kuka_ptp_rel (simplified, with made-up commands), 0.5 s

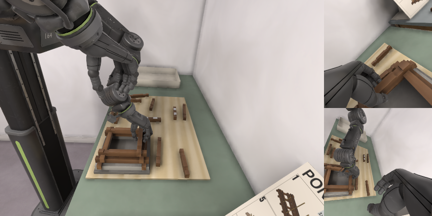R joints 130 86 -125 116 115 -62 -35, 425 -311 397, 0 0 -100, 50 86 0, 28, tips 12 19 105, 17 60 106, 3 60 105, -11 60 103, -23 62 91. L joints 58 -3 -105 80 24 -81 107, 442 -108 94, -2 0 -100, -99 -13 2, 21, tips 12 -22 105, 18 -55 106, 3 -56 105, -10 -55 103, -23 -50 91. Torso joints 930. Base. Camera 557 -619 556, -7 85 -52, 99 13 8

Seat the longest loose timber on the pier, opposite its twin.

R: PTP_REL {A1 -0.06, A2 -0.08, A3 -0.05, A4 0.19, A5 -0.16, A6 0.19, A7 0.22}
R: GRIP(28.3)
L: PTP_REL {A1 15.05, A2 10.31, A3 -10.34, A4 21.94, A5 7.59, A6 4.63, A7 3.17}
L: GRIP(26.3)
L: SET_thumb({thumb_x -0.1, thumb_y -1.8, thumb_z -0.6})
L: SET_index({index_x 0.0, index_y 0.1, index_z 0.2})
L: SET_middle({middle_x 0.0, middle_y 0.8, middle_z 0.0})
L: SET_ring({ring_x -1.0, ring_y -0.7, ring_z -0.7})
L: SET_little({little_x -0.1, little_y -6.7, little_z 0.1})
SET_torso({t1 0.9})
